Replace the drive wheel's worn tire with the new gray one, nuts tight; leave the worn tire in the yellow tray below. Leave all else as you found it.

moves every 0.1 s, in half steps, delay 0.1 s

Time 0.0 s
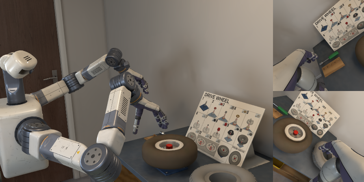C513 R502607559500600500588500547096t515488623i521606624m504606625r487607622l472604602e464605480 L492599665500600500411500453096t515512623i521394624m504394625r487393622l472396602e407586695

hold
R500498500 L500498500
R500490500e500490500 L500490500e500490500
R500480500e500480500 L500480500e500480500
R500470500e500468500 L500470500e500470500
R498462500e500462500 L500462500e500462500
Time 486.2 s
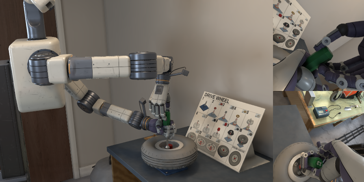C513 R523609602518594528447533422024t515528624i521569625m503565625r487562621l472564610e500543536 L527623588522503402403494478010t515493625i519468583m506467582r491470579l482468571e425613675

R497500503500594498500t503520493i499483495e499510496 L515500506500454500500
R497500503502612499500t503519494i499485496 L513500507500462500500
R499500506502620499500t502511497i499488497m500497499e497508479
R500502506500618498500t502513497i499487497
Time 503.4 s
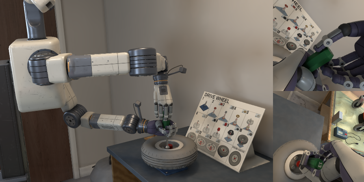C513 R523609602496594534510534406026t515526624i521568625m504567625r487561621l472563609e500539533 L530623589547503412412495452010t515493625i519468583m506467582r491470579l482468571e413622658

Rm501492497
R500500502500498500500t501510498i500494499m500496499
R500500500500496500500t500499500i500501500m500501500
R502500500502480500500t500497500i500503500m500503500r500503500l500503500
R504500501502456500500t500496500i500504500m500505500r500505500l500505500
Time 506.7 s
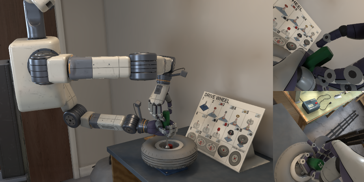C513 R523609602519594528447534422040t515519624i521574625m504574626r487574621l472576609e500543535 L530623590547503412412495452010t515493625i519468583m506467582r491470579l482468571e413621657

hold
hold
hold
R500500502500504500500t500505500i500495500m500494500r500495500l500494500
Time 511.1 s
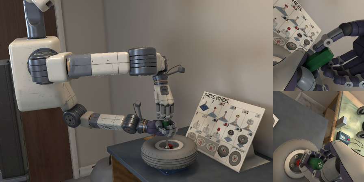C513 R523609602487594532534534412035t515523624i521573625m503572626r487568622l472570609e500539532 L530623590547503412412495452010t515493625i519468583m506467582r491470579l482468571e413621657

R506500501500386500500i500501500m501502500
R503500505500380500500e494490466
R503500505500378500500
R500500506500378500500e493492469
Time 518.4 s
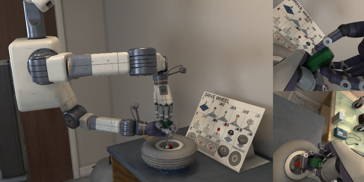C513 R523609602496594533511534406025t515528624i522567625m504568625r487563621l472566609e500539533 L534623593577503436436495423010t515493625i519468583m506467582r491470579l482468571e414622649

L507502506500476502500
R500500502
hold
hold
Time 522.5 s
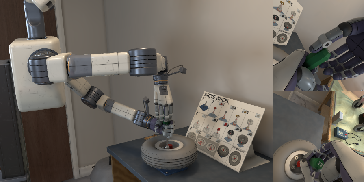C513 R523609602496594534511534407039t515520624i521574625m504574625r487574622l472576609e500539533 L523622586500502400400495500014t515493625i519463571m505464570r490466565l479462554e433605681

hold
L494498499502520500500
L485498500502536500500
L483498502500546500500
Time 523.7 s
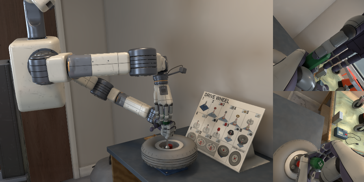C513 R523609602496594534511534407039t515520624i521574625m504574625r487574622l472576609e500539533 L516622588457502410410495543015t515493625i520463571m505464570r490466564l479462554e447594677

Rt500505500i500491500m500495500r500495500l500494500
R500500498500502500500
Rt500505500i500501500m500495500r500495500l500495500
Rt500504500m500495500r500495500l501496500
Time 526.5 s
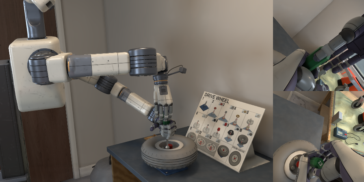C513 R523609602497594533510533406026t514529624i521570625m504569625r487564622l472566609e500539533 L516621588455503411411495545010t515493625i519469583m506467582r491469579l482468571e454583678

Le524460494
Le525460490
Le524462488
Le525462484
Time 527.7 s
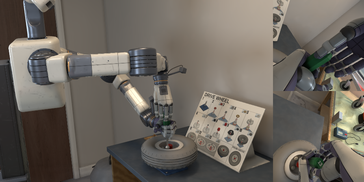C513 R523609602497594533510533406026t515529624i521570625m504569625r487564622l472566609e500539533 L522622587490502401401496510010t515493625i519469583m506467582r491469579l482468571e454578685

L518502503501448502500e414612513
L515502506500454502500e425596493
L515500506500452500500e446574478
L520500509500442500500e468554465
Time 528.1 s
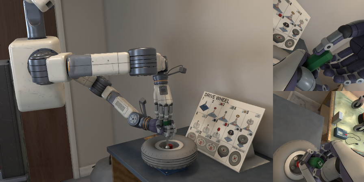C513 R523609602497594533510533406026t515529624i521570625m504569625r487564622l472566609e500539533 L527622588525502403403494475010t515493625i519469583m506467582r491469579l482468571e440597685

L524504512502430500500e483546446
Rt507523492 L523506516502424500500e487544429
L523504516502422500500e490544409
L522498518500420500500e495538389
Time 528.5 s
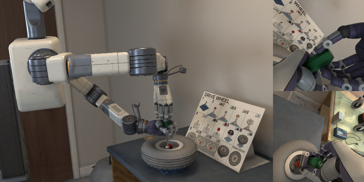C513 R523609602497594533510533406026t515528624i522570625m504569625r487564622l472566609e500539534 L533622592566503425425494434010t515493625i519469583m506467582r491469579l482468571e437606672

L521494516500424500500e503526383
L513494507500450500500
hold
hold
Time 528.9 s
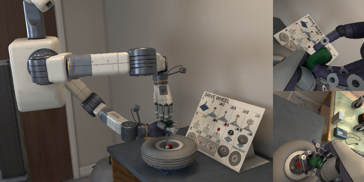C513 R523609602497594533511533406026t515528624i522570625m504569625r487564622l472566609e500539533 L537622595591503458459494409010t515493625i519469583m506467582r491469579l482468571e437609657

L500498502
hold
Li500499494m500501490r500502489l500501491
hold
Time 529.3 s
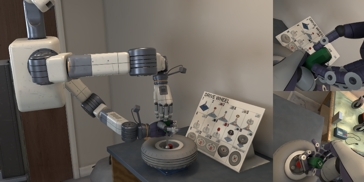C513 R523609602497594533511533406026t515528624i522570625m504569625r487564622l472566609e500539533 L537622596591503459459494409010t515493625i519469583m506467582r491469579l482468571e437609657

Li500499495m500500492r500501490l500500493
Li500498495m500497495r500498494l500498495
Li500498495m499497495r499497495l500497496
Li500498495m499497495r499497496l500497496
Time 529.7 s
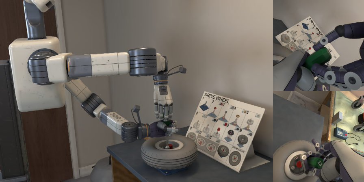C513 R523609602497594533511533406026t515528624i522570625m504569625r487564622l472566609e500539533 L537622595591503459459494409011t515493625i520467575m506466571r491470566l481467560e437609656

Li500497496m499497495r499496496l499497497
Li500497496m499497495l499497497
Li500497496m500497494r499496497l499497497
Li501497496r499496497l499497497
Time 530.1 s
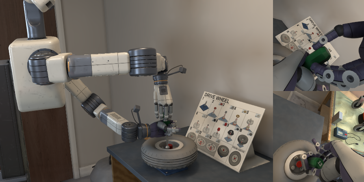C513 R523609602497594533511533406026t515528624i522569625m504568625r487564622l472566609e500539534 L537622595591503459459494409014t515493625i520464570m505465569r490467563l479461554e437609656

Lm501498494r500496497l499497497
Rt506522493m500492497
hold
Rt504517495i499489497m500494498 L500500502500504500500
Rt502506498i500496499m500498499 L495500495500522500500
Rt500499500i500501500m500502500r500501500l500501500 L491500487500542500500
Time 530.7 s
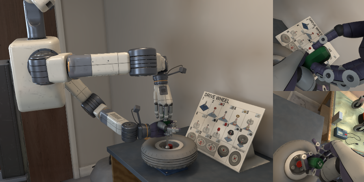C513 R523609602497594533510533406026t515527624i522569625m504568625r487564622l472566609e500539533 L537622595590503457458494410014t515493625i520463570m506465569r490467563l478460552e437609658

Rt500497500i500503500m500504500r500504500l500504500 L487500486500552500500
Rt500496500i500505500m500506500r500506500l500506500 L486500484500556500500e508472583
Rt500494500i500506500r500509500l500509500 L486500484500560500500m499498493r500497494l501503503
Ri499502500 L484500483500562500500m499499492r500498493
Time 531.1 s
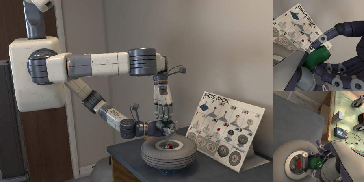C513 R523609602497594533510534406035t515523624i522573625m504573625r487569622l472571609e500539533 L534622591572503431431494428015t515493625i520462572m506463571r490466564l478460552e438605673

Rt500498500i499499500 L481498487500562500500m499500491r500498492l501503503
L480498489500562500500m499500490r500498492l502503502
L482498489500558500500r501498492e509468544
L484500492502552500500l501501499e518462534
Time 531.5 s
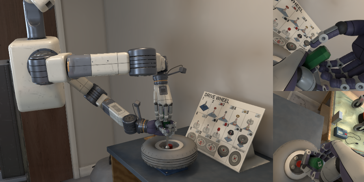C513 R523609602497594534510534406039t515520624i521574625m504574625r487574622l472576609e500539533 L529621588542502409409494458016t515493625i520461573m505462571r490466561l480464556e438600683

L485500494504544501500e524460527
L491500496504530501500e518472517
hold
hold
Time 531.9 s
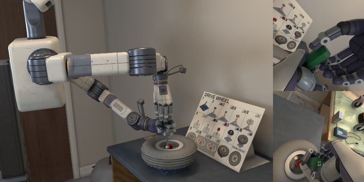C513 R523609602497594534510534406039t515520624i521574625m504574625r487574622l472576609e500539533 L526622587523502403403495477016t515493625i520461573m505463572r491467561l480464556e440597685

hold
hold
Lr499495499l499496498
Lr498494500l499496499
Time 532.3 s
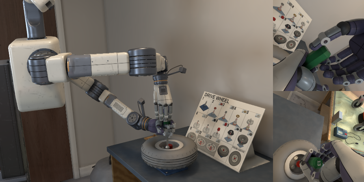C513 R523609602497594534510534406039t515520624i521574625m504574625r487574622l472576609e500539533 L526622587523502403403495477015t515493625i521460573m505465568r491467561l480464555e440597685

R504502501 Lr498494501l499496499
Lr499495499l499498499
Lr501496496l500501499
Lr502497494l501504499
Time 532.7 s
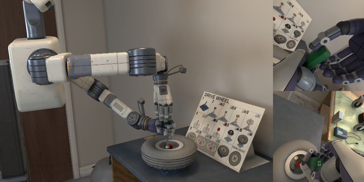C513 R523609602497594534510534406039t515520624i521574625m504574625r487574622l472576609e500539533 L526622587522503402403494478016t515493625i521460574m504465567r489464563l478459554e440596686

hold
L497498495500512500500r500497495l501502501
L491498494500526500500r500497494e555430512
L487498495500540500500l501500501
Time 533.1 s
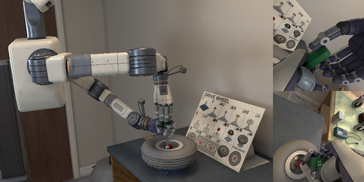C513 R523609602497594534510534406039t515520624i521574625m504574625r487574622l472576609e500539533 L526622587519502402402495481015t515493625i521460574m505465567r490464562l479463555e443593687

L483500496502550500500r501498493
L483500496502554500500r501498491l501499499
L482500497502554500500m500499493r502498491l500499497
R500500498i500498500 L482498497503548503500e547442462
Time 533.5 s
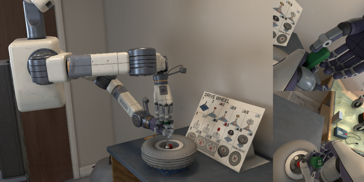C513 R523609602497594533510534406040t515520624i521575625m504574625r487574622l472576609e500539533 L521622587492502400400496508015t515493625i520462572m505464569r490465560l480462555e456576684

L490498499503532503500r499496500l500501500e525466475
Ri501498500 L494498500504518501500r498494502l500502502e514484487
Lr498493503l499502504
Lr499493503
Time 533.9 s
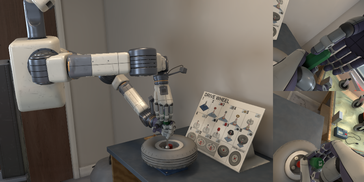C513 R523609602496594534510534406039t515520624i521574625m504574625r487574622l472576609e500539533 L519622587476502403403495524015t515493625i520461571m505464569r490464560l479463555e458573682

Ri500499500 Lr500494501l500501501
Lr501495499l502499498
Ri499499500
R498500500
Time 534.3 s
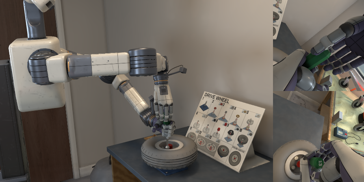C513 R523609602497594534510534406039t515520624i521574626m504574625r487574622l472576609e500539533 L519622587475503403403494525015t515493625i520461572m505464569r490463562l479462556e459572682

hold
Lr500499494l500500498
Lr501498492l500500497
Lr501498491l500500497
hold
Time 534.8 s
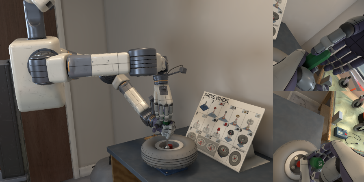C513 R523609602497594534510534406039t515520624i521574626m504574625r487574622l472576609e500539533 L519622587475502403403495524015t515493625i520462571m505464569r490465558l479462553e458573682

R502500500502466500500e500490494 Lr501496495
R504500501502420500500 Lr501495498l501501502
R504482501500388500500
R504458501500378500500i500499499e492464465
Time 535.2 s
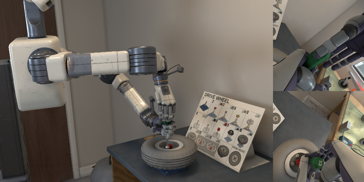C513 R523608602481594529550535421039t515520624i521574626m504574625r487574622l472576609e499537530 L519622587476502403403495524015t515493625i521462571m505464569r491464558l479463554e458572681

R490434498500378500500
R472420487500376500500 L500498498502502500500
R459420483500374500500e479464430 L500494498500502500500
R456430485500374500500e479470439 L498488500
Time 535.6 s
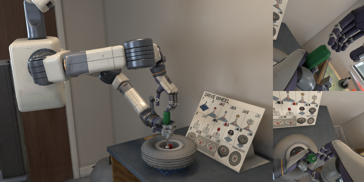C513 R518594600466594505593535486038t515520624i521573625m504574625r487574622l472576609e496529519 L519622587476502403403495524015t515493625i521462571m505464569r490464558l479463554e458573682

R468454496500376500500i500501500e486488459 L498476500
R485478511500376500500e495508480 L498462500
R495494519500376500500e502518499 L498450501501504494500r500496501l500499500
R495498519500376500500e506524508 L492444506504504491500r500494501
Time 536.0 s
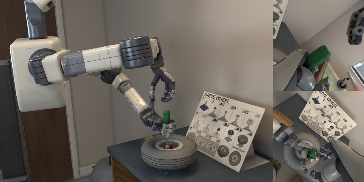C513 R516588600474594477571535562039t515520624i521574625m504574625r487574622l472576609e495529514 L520616587475498403403496525015t515493625i520462571m505465568r490464558l479463554e458570684

R492498514500378500500e507524512 L481480518511506490500r499493502l501498500
R497502514500376500500e511528523 L482496522507508487500r500493502l501499499
R502504515502376500500e511522530 L487504526506508485500r500493502
R504502516502374500500 L487504526502508484500l501502499
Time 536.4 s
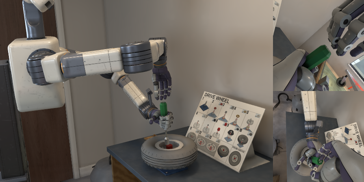C513 R515588602500594466500534594039t515520624i521574625m504574625r487574622l472576609e496533518 L516613591471505404404504529015t515493625i520462571m505464568r490463560l479461554e458567688

R501500513500376500500 L485504527502506484500
R498500510500376500500 L481502526502508484500
R498498510500374500500e510510550 L481500524502508484500
R502500509500376500500e509504554 L483500525500508484500
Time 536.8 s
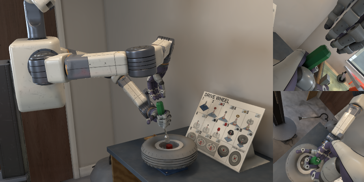C513 R516588605526594478429534561039t515520624i521574625m504574625r487574622l472576609e499537527 L512614596467510406407514534015t515493625i520462571m505464568r490463560l479462554e456566691

R506500508500376500500e506500549 L485502525500508484500
R506502508500376500500e505502547 L485504525502508484500
R506500510500376500500e503498544 L488504522502506486500
R506500510500376500500e502496540 L491510518501504488500
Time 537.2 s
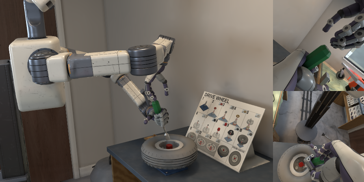C513 R518588608534594505407534485039t515520624i521574625m504574625r487574622l472576609e500537537 L509615601464514408411524538015t515493625i520462571m505464568r490463560l479462554e455566693

R508498510500376500500e498470531 L495512511500504492500
R510500509500378500500e498466524 L501514504
R509498506500412500500e498474516
R503500503500458500500e499492504 L502504499
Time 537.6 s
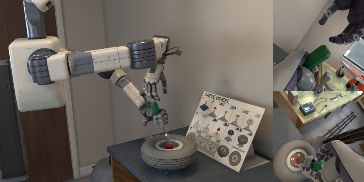C513 R519588610520594528444534424039t515520624i521574625m504574625r487574622l472576609e500533541 L509617603463515408412527540015t515493625i520462571m505464568r490463560l479462554e455568692

R500500500500488500500
hold
R500500500
L500502500498496500500
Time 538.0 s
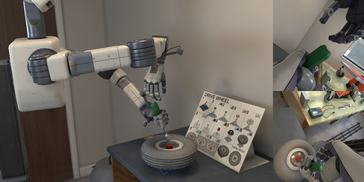C513 R519588610518594529448534421039t515520624i521574625m504574625r487574622l472576609e500532542 L509617603463515408412527540015t515493625i520462571m505464568r490463560l479462554e455568692

R500500502500502500500 L504508501492486498500
L507514504488482497500
R498500501 L509518504492486498500
L508518502
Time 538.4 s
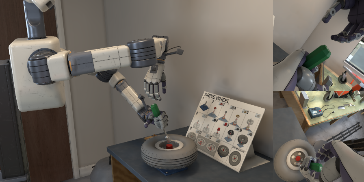C513 R519588611519594528448534422039t515520624i521574625m504574625r487574622l472576609e500532542 L511620603472510405409530530015t515493625i520462571m505464568r490463560l479462554e452574692

L504516499
L502512499
R500500500
L500502500
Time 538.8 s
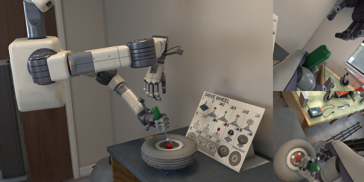C513 R519588611519594528448534422039t515520624i521574625m504574625r487574622l472576609e500533542 L512622603472510404409530529015t515493625i520462571m505464568r490463560l479462554e452576690

L502500500
L504500499
L507500498
L511500499501500502500
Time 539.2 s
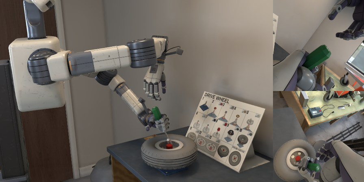C513 R519588611519594528448534422039t515520624i521574625m504574625r487574622l472576609e500533542 L512622603472510404409530529015t515493625i520462571m505464568r490463560l479462554e453576690

L518496501501500513500
L527492501500500523500
L533492500501500529500
R505506503 L533496498501500529500
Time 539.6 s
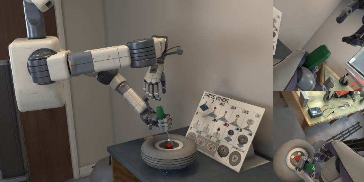C513 R519588611519594528448534422039t515520624i521574625m504574625r487574622l472576609e500533542 L517621603471506404406517529015t515493625i520462571m505464568r490463560l479463554e455574688

R522526512 L533498498501500529500
R536548522 L529502499502500525500
R545560526 L521504499501502519500
R541560525 L512506501499500512500
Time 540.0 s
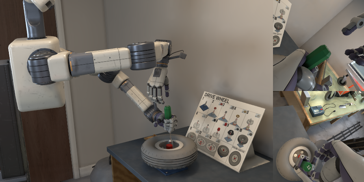C513 R525596614518594528448534422039t515520624i521574625m504574625r487574622l472576609e500537547 L522621603470501404404500530015t515493625i521462571m505464568r490463560l479463554e458572684

R527558517
R513554507 L500500500500500500500
R504546501
R500536498e500514502
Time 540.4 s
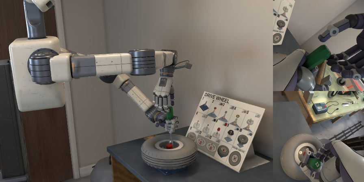C513 R529607617518594528448534422039t515520624i521574625m504574625r487574622l472576609e499543552 L523622603471500404404498529015t515493625i520462571m505464568r490463560l479463554e458572683

R500520500e499502498 Lr500499498
Lr501498497l500499500
Lr501496496l500499501
Lr501495498
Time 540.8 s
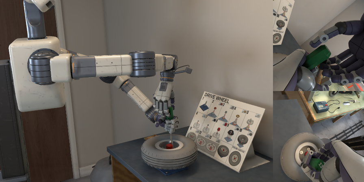C513 R529609617519594529448534422039t515520624i521574625m504574625r487574622l472576609e499544552 L523622603470500404404498530014t515493625i520462571m505465568r490465558l478462554e458572683

Lr501494500
Lr501494501l501501501
Rt500505500i500494500m500496500r500495500l500495500 L500500498502500500500
R500500500500502500500i500491500 L503500495505500503500
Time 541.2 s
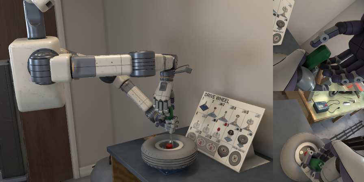C513 R529609616519594529448534422037t515521624i521572625m504573625r487573622l472575609e499544552 L523622603471500404404497529014t515493625i520462571m505465568r490464559l479462556e458572683

Ri500497500m500496500r500495500l501495500 L504500493509500504500
R498500500500502500500t499500500i500502500m500496500r500495500l501495500 Le501496504
Rt500499500i500502500m500496500 L501500496
Rt500501500m500498500l500497500 Lr499497500l501500498
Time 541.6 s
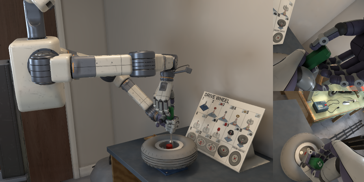C513 R528609616519594528447534422031t515523624i521571625m504568625r487566622l473568609e499544552 L524622602471503404404494529014t515493625i521462571m505465568r490464559l479462556e458571684

Rt501517496i499491499m500497499 Lr499496500l501500497
Rt503534488i499482495m500493497 Lr499494500l501499496
Rt505542480i499475492m501489496 Lr500494501
Rt505539481 Li500502505m500501508r501501509l502501505
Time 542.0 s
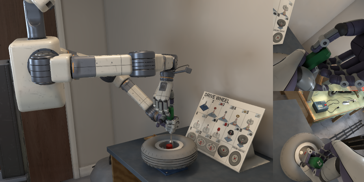C513 R528609616519594528447534422024t514530623i521571625m504567625r487566622l473567609e499544552 L524622601471503405405495529014t515493625i520462571m505465568r489464558l479461553e458571684

Rt506538481i499474491m501486495r500497500l500497500 Lm500499510r500500511l501500508
Rt506535484i498475492 Li500502506m501497512r500499511l501500508
Rt506531487i498478494m500487496 Li500502506m501500509r500498511l500499509
Rt505527489i498480494m500488496 Lm500504504r500499509l501501506
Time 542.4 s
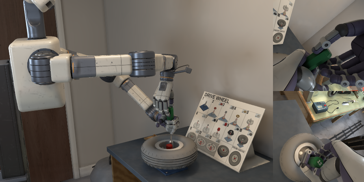C513 R528609616519594527447533422024t515531623i521571626m504568625r487563622l472564609e499544552 L524622602470503405405494529014t515493625i520465579m506464581r490464572l480462563e458571684

Rt504523491i499482495m501490496 Li500502504m499505501r501502505l502503503
Rt503520493i500484496m501491497 Li499502502m500502500r501505502l502503502
Rt502517494i500485496m501492497 Li499502501r501505501l502503502
Rt501516495i499484496 Ll501502503
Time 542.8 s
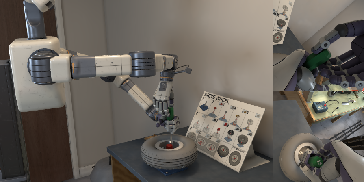C513 R528609616519594528447533422024t516530624i522571626m504567625r487563622l472564609e499544552 L524622602470503405405494530010t515493625i520468583m505468583r491469578l482466567e458571684

Ll501502504
Lm500499499l500501504
Rt502519494
Rt502521493i499483496 Lm500499500
Rt502523492i499482495m500492497 Ll501500501
R502498500500504498500 L501502502
